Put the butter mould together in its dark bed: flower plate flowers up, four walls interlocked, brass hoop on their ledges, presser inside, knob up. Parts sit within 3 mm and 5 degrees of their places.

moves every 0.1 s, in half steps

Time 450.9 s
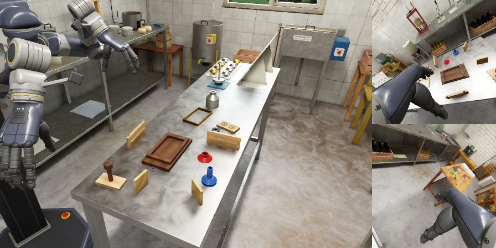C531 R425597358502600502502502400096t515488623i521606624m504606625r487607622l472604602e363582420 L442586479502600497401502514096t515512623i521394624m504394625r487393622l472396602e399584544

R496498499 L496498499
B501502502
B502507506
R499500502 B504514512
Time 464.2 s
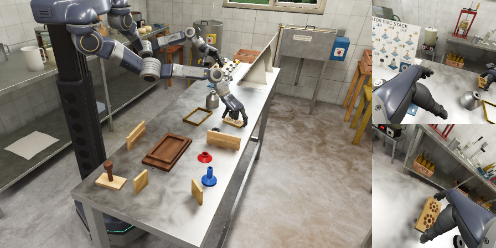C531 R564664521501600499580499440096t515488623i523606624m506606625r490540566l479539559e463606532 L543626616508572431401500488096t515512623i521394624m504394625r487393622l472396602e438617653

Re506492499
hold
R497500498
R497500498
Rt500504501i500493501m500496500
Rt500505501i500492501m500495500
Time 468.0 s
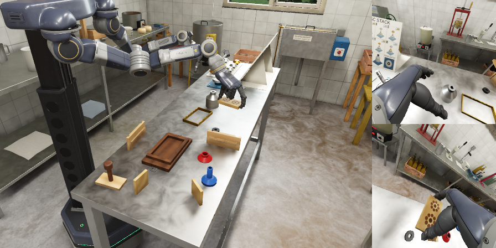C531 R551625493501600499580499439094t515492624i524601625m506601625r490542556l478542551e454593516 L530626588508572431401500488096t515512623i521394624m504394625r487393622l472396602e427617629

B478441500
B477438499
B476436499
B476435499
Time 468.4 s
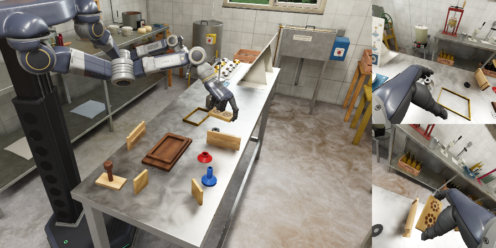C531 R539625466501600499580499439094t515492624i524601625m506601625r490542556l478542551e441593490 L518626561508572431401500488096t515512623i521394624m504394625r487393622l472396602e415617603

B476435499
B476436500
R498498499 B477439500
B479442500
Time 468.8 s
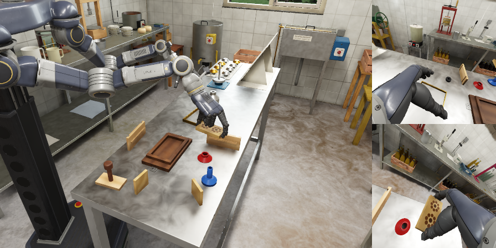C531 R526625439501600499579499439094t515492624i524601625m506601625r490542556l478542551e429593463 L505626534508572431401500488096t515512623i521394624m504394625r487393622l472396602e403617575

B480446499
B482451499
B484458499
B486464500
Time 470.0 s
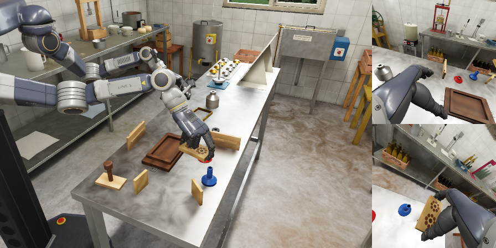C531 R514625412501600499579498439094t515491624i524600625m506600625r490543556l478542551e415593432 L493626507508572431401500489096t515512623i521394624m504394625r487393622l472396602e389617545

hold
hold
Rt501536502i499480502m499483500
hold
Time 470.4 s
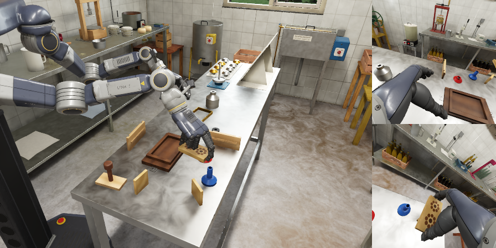C531 R513625411501600499579499439094t515491624i524600625m506600625r490543556l478542551e414593432 L493626507508572431401500489096t515512623i521394624m504394625r487393622l472396602e389617544

hold
R491498506500492500500
R487498516500482500500
R483498525500472500500
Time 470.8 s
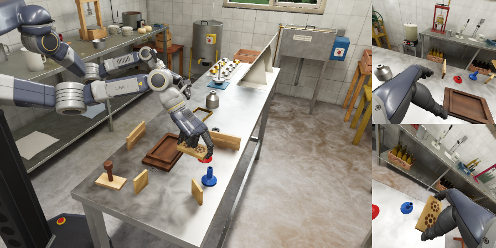C531 R512625414501600499585499447094t515491624i524600625m506600625r490543556l478542551e413594433 L493626507508572431401500489096t515512623i521394624m504394625r487393622l472396602e389617544

R480498530500466500500
R479500536500462500500
R479500536501462498500
R478502533501462498500
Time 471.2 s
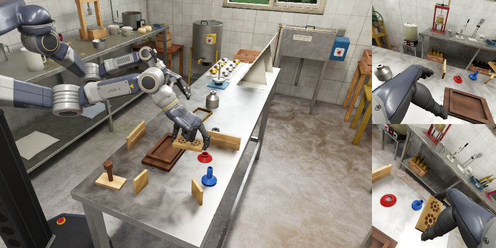C531 R508625422502600500596498472094t515491624i524600625m506600625r490543556l478542551e408598436 L493626507508572431401500489096t515512623i521394624m504394625r487393622l472396602e389617544

R478502533500462500500t501535502m500484500
R479502536500462500500
R479504536502462501500e489502509
R478504533502462501500e492500509
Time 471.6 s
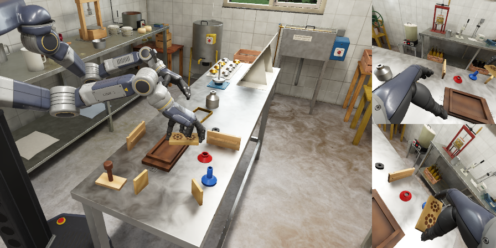C531 R504627430502600500600498501094t515491624i524600625m506600625r490543556l478542551e404600438 L493626507508572431401500489096t515512623i521394624m504394625r487393622l472396602e389617544

R479504536500462500500
R477506535500462500500
R477506535500462500500
R480508534500462500500
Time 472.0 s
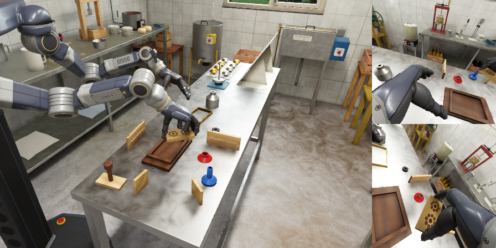C531 R499628438502600500595498530094t515491624i524600625m506600625r490543556l478542551e402601439 L493626507508572431401500489096t515512623i521394624m504394625r487393622l472396602e389617545

R480510534500462500500t500534502
R478512533502462501500
R477514535502462501500
R480516534500462500500e503498499
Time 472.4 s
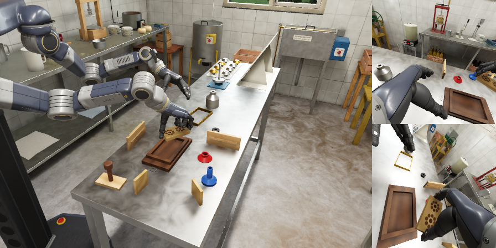C531 R495631446501600501583499556094t514491624i524600625m506600625r490543556l478542551e402603439 L493626507508572431401500489096t515512623i521394624m504394625r487393622l472396602e389617545

R479518536500462500500e503496499
R479520536503462499500
R477526535502462501500
R478536533500462500500t502533502i500481502
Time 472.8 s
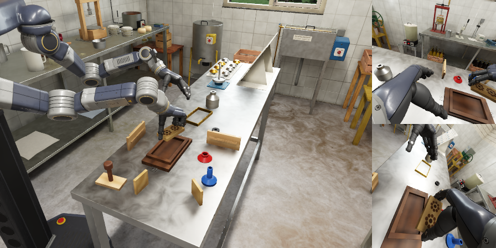C531 R491637455501600501563499578094t514491624i524600625m506600625r490543556l478542551e402603438 L493626507508572431401500489096t515512623i521394624m504394625r487393622l472396602e389617544

R480544534500462500500
R480560530500466500500
R483572525501472498500t502533503m499485500
R487562516503482499500t502532503i499482502
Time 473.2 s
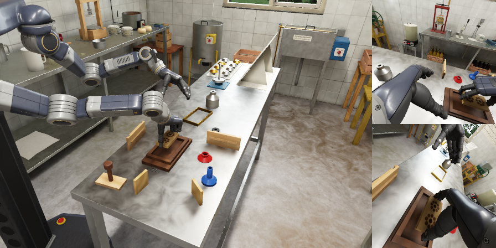C531 R488651462501600501543499590094t514491624i524599625m506600625r490543556l478542551e403606435 L493626507508572431401500489096t515512623i521394624m504394625r487393622l472396602e389617544

R494540506
R497522501
R497512498500500500500
hold
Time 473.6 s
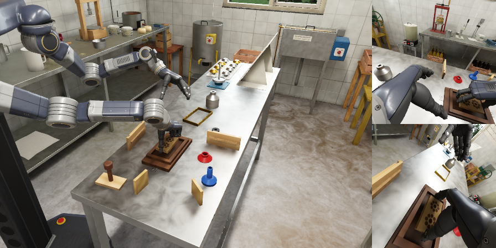C531 R487656462500600502541498591094t515491624i524599625m506600625r490543556l478542551e403607433 L493626507508572431401500489096t515512623i521394624m504394625r487393622l472396602e389617544

hold
hold
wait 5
R500512500498502496500e501498503
R502526501497502493500e496502502
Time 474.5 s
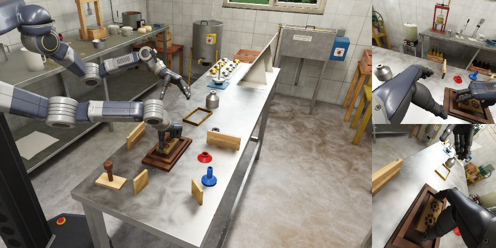C531 R488658462502600501542498591094t515491624i524599625m506600625r490543556l478542551e402607434 L493626507508572431401500489096t515512623i521394624m504394625r487393622l472396602e389617544

R499524502
R498516499
hold
Rt503532503i498482502
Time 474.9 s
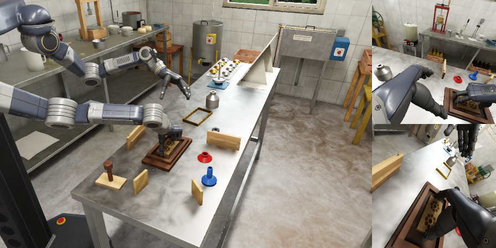C531 R488661462503600501542498591094t515491624i524599625m506600625r490543556l478542551e402608433 L492626507508572431401500489096t515512623i521394624m504394625r487393622l472396602e389617544

hold
hold
hold
Li501500500r500508501l500501501
Li502500500m501500500r500538496l502520507
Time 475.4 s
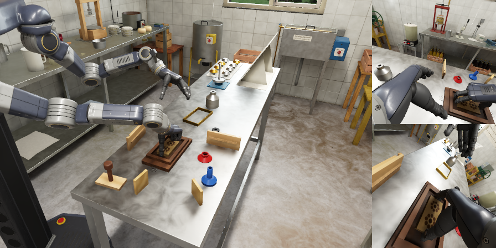C531 R488661462503600501542498591094t516491624i523599625m506600625r490543556l478542551e402608433 L493626507508572431401500489096t515512623i521394624m504394625r487395622l472396602e389617544

Li502500500m502500500r502563471l505552498
Rt501531503i500482502m499486500 Lr502554450l507563471
Lr502527451l505542452
Lr501505473l502513461
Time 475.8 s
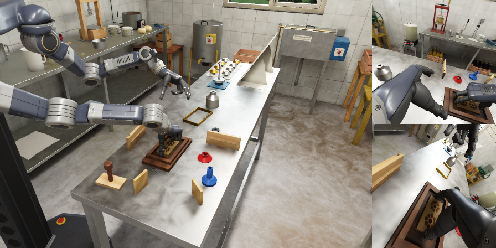C531 R488661462503600501542498591094t516491624i524599625m506600625r490543556l478542551e402608433 L493626507508572431401500489096t515512623i523394624m506394625r489460576l479462579e389617544

Ll500500482
Lr501500498
R498502499t500516503i500491502m500493501 L504498493500496500500t500492501i501511501m500508500r500500498l501500498
Rt500499500i500499500m500499500 L514498486500488500500t500488501i501515501m500512500
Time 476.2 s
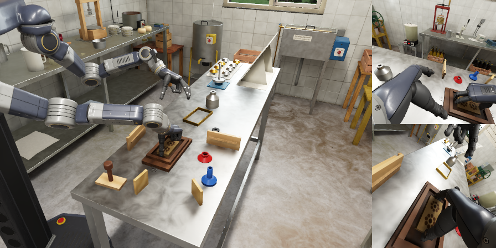C531 R488661462503600501542498591094t515490623i524599625m506599625r490543556l478542551e402608433 L493626506509572431401500487096t515511623i523397625m506395625r490460567l479462560e389617544

Rt500499500i500502500m500502500 L525500476500478500500t500488501i500513500m500512500
Rt500499500i500503500m500503500 L538502468500468500500t500488500i500511500m500512500
R497500498t500499499i500501500m500505500 L546502463500462500500t500487500i500512500m500512500
Ri500503499 L547500461501462498500t500487500i500513500m500512500
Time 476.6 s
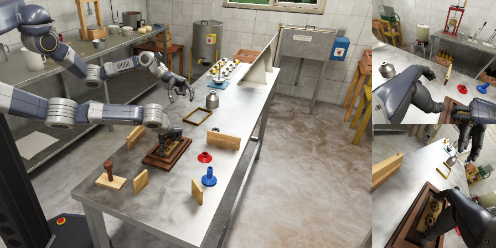C531 R488661462504600501542498591096t515487623i524603625m506602625r490543556l478542551e402608433 L502626500523572434406499466066t515494624i524415625m506412625r490460566l479461560e393618541

R498488499t500498499m500504500 L547502461501462498500t500488500i500512500m500512500
R498468499t500499500i500502500 L547504461500460500500t500489500i500505500m500512500
R500442493501504503500t500501501i500501500r500499502l500499501 L547506461500460500500t500491500i500505500m500505500
R504420483502512504500r500498506l501498505 L547506461500460500500t500498500i500503500m500505500e554494459
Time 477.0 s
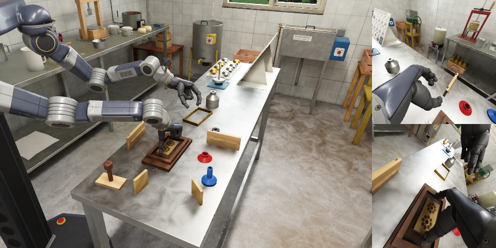C531 R488654462503600501543498590096t515486622i524605625m506606625r490543556l478542551e402607434 L513628493541572444419499441039t515480624i524426625m506426625r490460566l479461560e402619532

R509416468504520505500t500503501r500499504l500499504 L547510461500460500500t500497500
R513426451504528508500r500499503l501498504 L548514460501460498500t500495499i500503499m500505499l500500499
R517442442507534512500r500498504l501498503 L548518460501460498500t500498500i500501500m501501500l500499500
R519454443507536512500l501499503e520476499 L550524461501462498500t500495499i500503500m500503499r500499499l500500499
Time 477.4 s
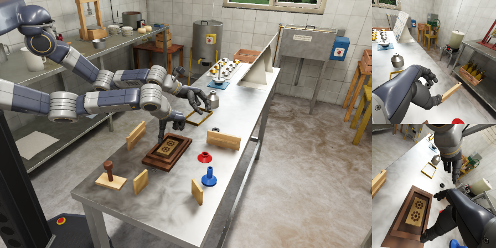C531 R491639453497600505560498580096t515489623i524605625m506606625r490540562l478539556e405603435 L525631485555572458440500420032t515476624i524430625m506429625r490460566l479461559e414617521

R519464443508536510500 L547536461500462500500t500502500i500499500m500499500r500499500l500500501
R516470443509534508500r500500502l500500502 L544550462500464500500i500499500
R515474441509534508500 L533554472501472498500
R516476443509536508500r500501501l500500501 L515548484501484498500
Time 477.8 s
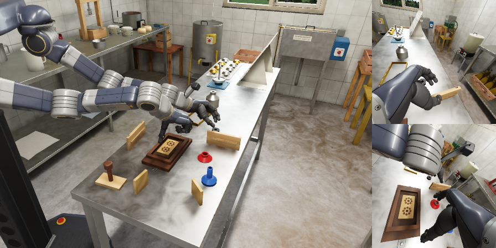C531 R495632442493599511577498563096t515489623i524605625m506606625r490539565l479539559e408600434 L535640478563572472460500408033t515477624i524429625m506429625r490459566l479461560e424611506

R516478443510536507500r500501501 L503532495
R515480445510534507500 L498514499
R514484442511534505500e517488489 Ll500500499
R514486442511534505500e515486491
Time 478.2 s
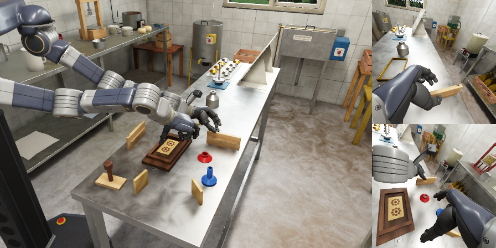C531 R499628429492597523593499537096t515489623i524605625m506606625r490540566l478539559e411598432 L536646477565572475464500407034t515478624i524429625m506429625r490459566l478461560e425611503

R516488443512536503500
R516488443512536503500
R514490442511534502500
R514490442512534500500
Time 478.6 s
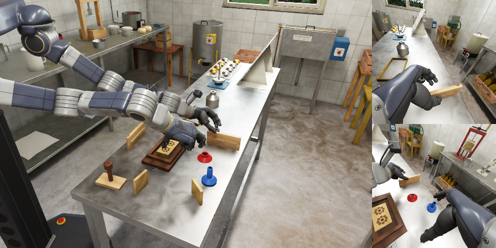C531 R503625417497594533599499511096t515489623i524605625m506606625r490540566l478539559e413597430 L536646477565572475464500407034t515478624i524429625m506429625r490459566l478461559e425611503

R514490442512536500500
R513492444513536499500
R513494444513534499500e510490492
R513494444511534498500
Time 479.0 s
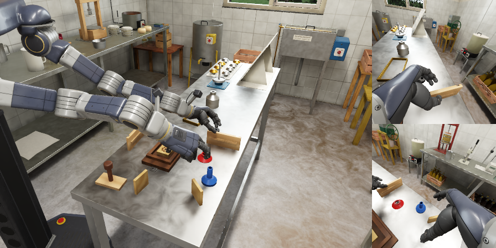C531 R507624405507591542599499484096t515489623i524605625m506606625r490540566l478539559e415595428 L536646477565572475464500407034t515478624i524429625m506429625r490459566l478461559e425611503

R512494446511536498500
R512494446512536496500
R513496444511534495500
R513496444511534495500
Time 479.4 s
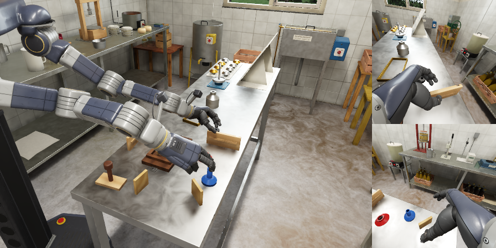C531 R511623393521586546591499459096t515489623i524605625m506606625r490540566l478539559e417595427 L536646477565572475464500407034t515478624i524429625m506429625r490459566l478461559e425611503

R512496446512536493500
R512496446510536492500e507492497
R512498446510534492500
R511496447510534492500
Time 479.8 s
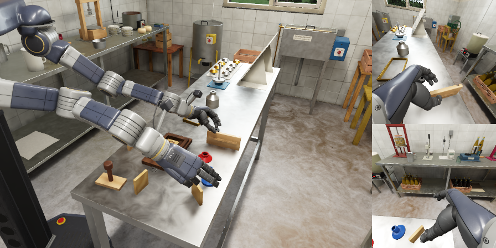C531 R514622382536582545579500438096t515489623i524605625m506606625r490540566l478539559e418594426 L536646477565572475464500407034t515478624i524429625m506429625r490459566l478461559e425611503

R511498447508536491500
R512500448508536491500
R511500450507534490500
R512498453507532490500
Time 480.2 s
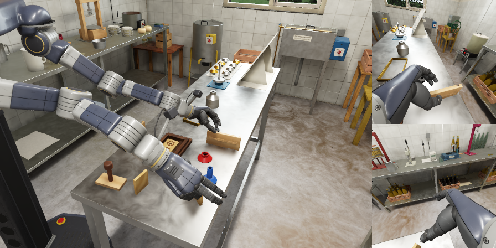C531 R518622370552576539560500420096t515489623i524605625m506606625r490540566l478539559e419594424 L536646477565572475464500407034t515478624i524429625m506429625r490459566l478461559e425611503

R509500458506528492500
R506498468503522492500
R504498483501514496500
R499498494
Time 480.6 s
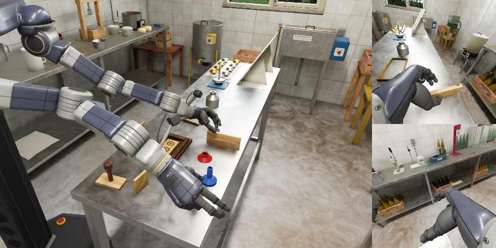C531 R521622362564571530543500410096t515489623i524605625m506606625r490540566l478539559e419593424 L536646477565572475464500407034t515478624i524429625m506429625r490459566l478461559e425611503

hold
hold
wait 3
L496496499
hold
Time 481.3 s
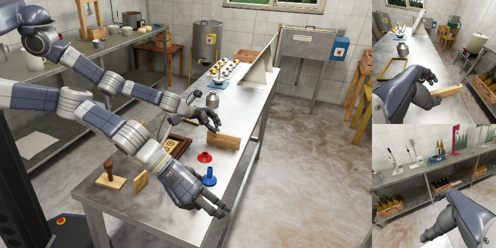C531 R521622362564571530542500409096t515489623i524605625m506606625r490540566l478539559e419593424 L536646477565572475464500407034t515478624i524429625m506429625r490459566l478461559e425611503

hold
hold
L497516501500498500500e504494498
L496534502e503496495
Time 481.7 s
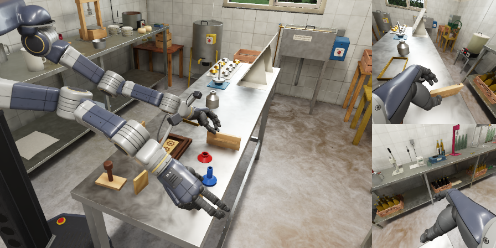C531 R521622362564571530542500409096t515489623i524605625m506606625r490540566l478539559e419593424 L536648477565572476465500406034t515478624i524429625m506429625r490459566l478461559e425611503

L498536503
L497528501
hold
L497502498
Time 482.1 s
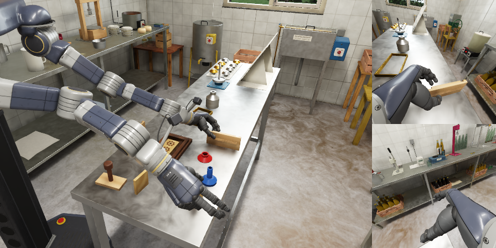C531 R521622362564571530542500409096t515489623i524605625m506606625r490540566l478539559e419593424 L536653477565572476465500406034t515478624i524429625m506429625r490459566l478461559e424612502

hold
hold
Lt500497500i500503500m500503500
Lt500496500i500504500m500504500
Li500504500
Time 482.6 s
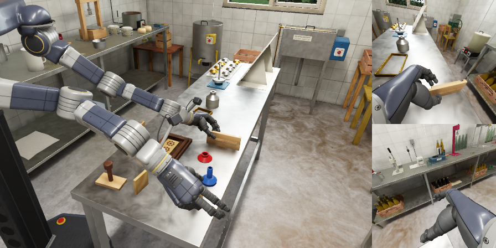C531 R521622362564571530542500409096t515489623i524605625m506606625r490540566l478539559e419593424 L536654477565572476465500406028t515475624i524432625m506432625r490459566l478461559e425612502

Lt500497500i500504500m500504500
Lt500497500i500504500m500504500
L497498501i500504500m500504500
Lt500497500i500504500m500504500
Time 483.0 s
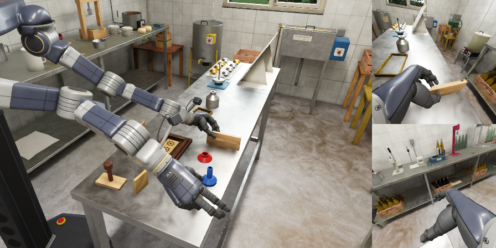C531 R521622362564571530542500409096t515489623i524605625m506606625r490540566l478539559e419593424 L536654477565572476465500406022t515472624i524436625m506436625r490459566l478461559e424612502

Lt500497500i500505500m500504500
Lt500497500i500505500m500504500
Lt500497500i500505500m500504500
Lt500497500m500504500
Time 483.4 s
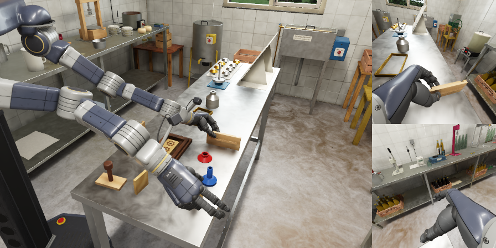C531 R521622362564571530542500409096t515489623i524605625m506606625r490540566l478539559e419593424 L536654477565572476465500406012t515469624i524442625m506441625r490459566l478461559e424612502

Lt500496500
hold
Lt500495499i499503499m500502499
Lt501486495i498508497m500506497r500500497l501500498
Lt502477491i497513495m499511495
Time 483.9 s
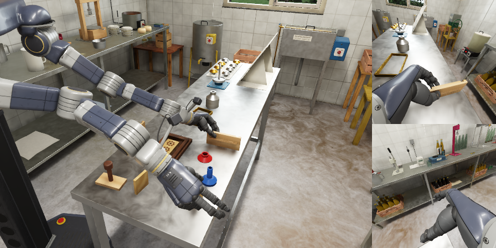C531 R521622362564571530542500409096t515489623i524605625m506606625r490540566l478539559e419593424 L536654477565572476465500406008t515466624i524443625m506443625r490459565l478461559e424612502

R496498499 L497494501t502477490m499511494r500500497l501499497
R477498502e495498511 L494478501500502500500t503477490i498514494m499512494r500500497
R455496506 L490460501498506499500l501499498
R433496511 L477456502498518499500r500500497l500500498
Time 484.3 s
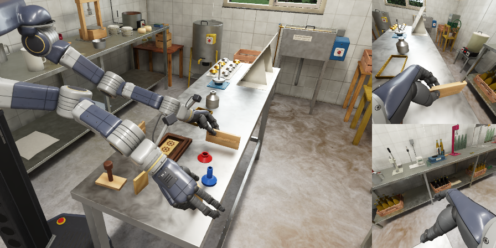C531 R517622362564571530542500409096t515489623i524605625m506606625r490540566l478539559e417593427 L535649477565572474463500407006t515465623i524444625m505444624r490459562l479460556e424612505

R416496512 L465462503499530497500t502477491i497513495r500500497l500500498
R412496514 L460472502499536497500
R417498513 L458480501498538496500t502478491m500511495r500499497l500499498
R437500509e468516522 L458484501497538498500e455520550
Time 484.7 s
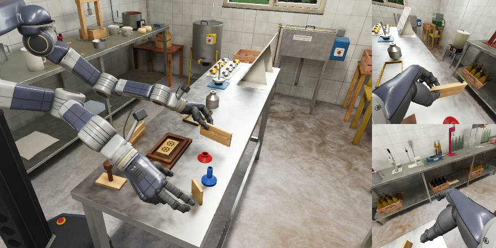C531 R501621365564571529542499409096t515489623i524605625m506606625r490540566l478539559e408600435 L528644477558571461444500417006t515465623i524444625m505444624r490459559l479460554e414619516

R458502506e481508514 L460488500498538499500t502479492i497512495m500510495r500499498l500499498e459512547
R479500503e491504506 L460490500498538496500t502480493m500509496r500499498e461508544
L460492500498538496500t502481493i497511496l500499499
L460492500497540498500r499499499
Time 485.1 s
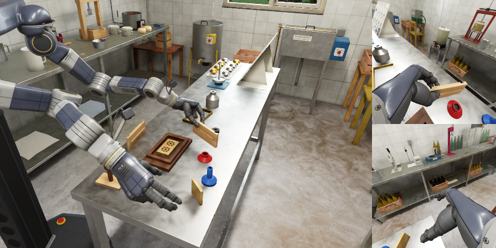C531 R493621366564571530542500409096t515489623i524605625m506606625r490540566l478539559e404601437 L518641477544569443421500439007t515466624i523444625m505444625r490458556l478459551e405621526

L460494500498540499500t502481493m500508496
L460494500498538499500t502482494
R497500498 L460494500498538499500i499511496
L460496500497538501500
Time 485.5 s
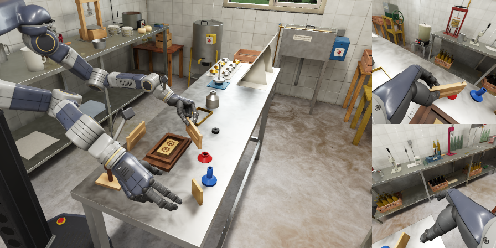C531 R493621366564571530542500409096t515489623i524605625m506606625r490540566l478539559e405601437 L509640476526568431407500464007t515466624i523445625m506444624r489458556l478458551e400619536

L461496498497540501500t502483494i498510496m500507497e496468543
L461498498497540501500i498509496e498474532
L461498498496538499500t502484494e498486518
L460498495496538499500
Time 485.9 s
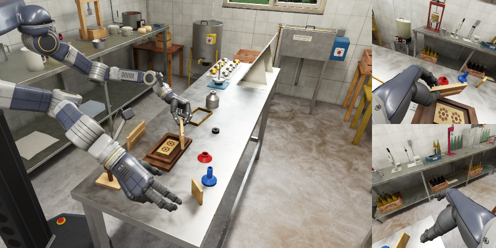C531 R493621366564571530542500409096t515489623i524605625m506606625r490540566l478539559e405602437 L500640476506566425400500492007t515466624i524445625m506444625r489458556l478458551e398614543

L458496494497540501500
L458496494497540501500t502482494
L460498495496538499500
L463504495497538501500t503481493i497509496m500508496
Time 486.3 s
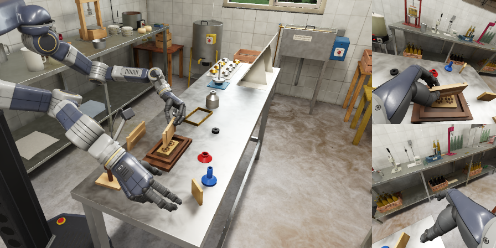C531 R493621366564571530542500409096t515489623i524605625m506606625r490540566l478539559e405602437 L492640476486564425402500518007t515466624i524445625m506444625r489458556l478458551e399614542

L464508496497534501500
L473510497498524499500
L483512496500514500500
L491510496500508500500t503481493i498511496
